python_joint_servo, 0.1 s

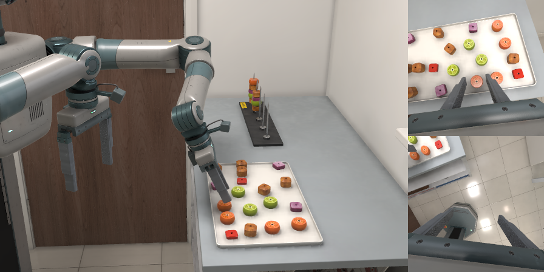R joints 107 44 -87 121 -72 96 -101, 486 -192 1075, 0 0 -100, 0 -100 0, 128. L joints 92 29 -104 103 -115 82 106, 679 161 879, 36 19 -91, 46 -89 0, 56. Torso joints 674. Base. Camera 1161 -1058 1644, -37 83 -41, 91 41 0
right.servo_j([1.867, 0.766, -1.511, 2.119, -1.251, 1.683, -1.763])
right.gripper.move(0.128)
left.servo_j([1.612, 0.505, -1.824, 1.801, -2.005, 1.436, 1.851])
left.gripper.move(0.056)
torso.move(0.674)
base.move(0.000, 0.000, 0.000)

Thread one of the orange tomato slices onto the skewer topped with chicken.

left.servo_j([1.566, 0.497, -1.841, 1.780, -2.049, 1.409, 1.861])
left.gripper.move(0.053)
